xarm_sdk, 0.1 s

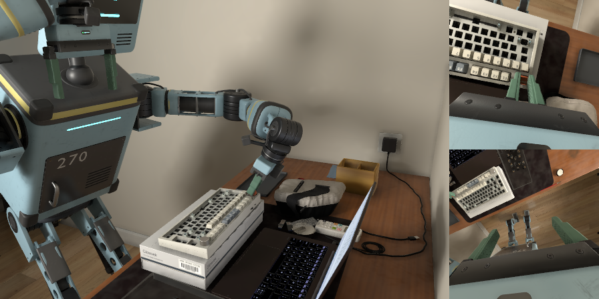R 400 -149 1216, 1 0 -100, 0 -100 0, 110. L 528 265 871, -44 -8 -89, -19 98 0, 16. Base. Camera 1073 -561 1319, -59 75 -31, 79 61 -2
right.set_servo_cartesian([400.2, -149.2, 1215.8, -179.9, -0.5, 0.0])
right.set_gripper_position(850)
left.set_servo_cartesian([527.8, 265.0, 871.1, 179.9, -26.8, -169.0])
left.set_gripper_position(125)
base.move(0.0, 0.0, 0.0)

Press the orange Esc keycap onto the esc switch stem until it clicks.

right.set_servo_cartesian([400.1, -149.1, 1215.9, -179.9, -0.5, 0.0])
left.set_servo_cartesian([527.8, 265.1, 869.1, 180.5, -26.7, -169.2])
left.set_gripper_position(148)
base.move(0.0, -0.1, 0.0)
